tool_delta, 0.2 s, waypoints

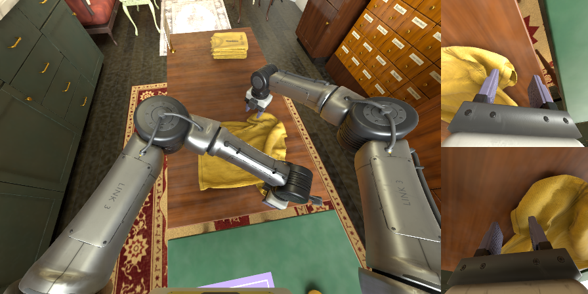R 154 530 441, 0 100 0, 76 0 -66, 50. L 178 531 76, 0 100 0, -49 0 -87, 56. Base. Head 0 64. Camera 575, 0 90 44, 100 0 0

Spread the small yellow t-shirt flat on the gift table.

R500500521500500500501 L500500520 B500500500
